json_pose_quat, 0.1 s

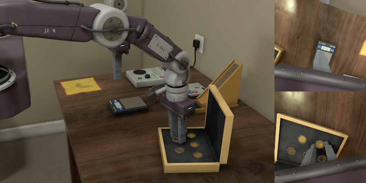R 580 -63 38, 10 2 -99, -23 97 0, 28. L 461 211 155, 0 0 -100, -6 100 0, 0. Camera 165 -847 599, 30 86 -42, 94 -33 1
{"right": {"position": [0.580, -0.063, 0.038], "rotation": [0.051, -0.117, 0.992, 0.006], "gripper": 0.028}, "left": {"position": [0.461, 0.211, 0.155], "rotation": [0.000, 0.031, -1.000, 0.001], "gripper": 0.000}}

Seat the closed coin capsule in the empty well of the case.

{"right": {"position": [0.581, -0.063, 0.037], "gripper": 0.043}}
